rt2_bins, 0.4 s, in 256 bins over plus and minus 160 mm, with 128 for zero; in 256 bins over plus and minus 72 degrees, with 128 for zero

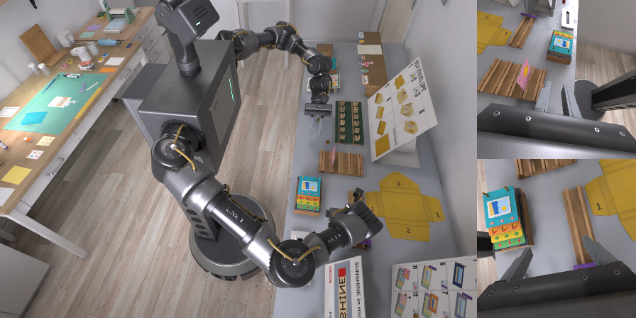R 557 -127 83, -2 48 -88, 100 2 -1, 98. L 431 223 136, 1 -76 -64, -100 -2 0, 22. Base. Camera 397 -610 1018, -24 57 -79, 96 24 -12

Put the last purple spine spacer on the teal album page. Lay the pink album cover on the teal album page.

0 174 85 116 110 128 128 28 128 128 128 128 128 128 205 128 128 128
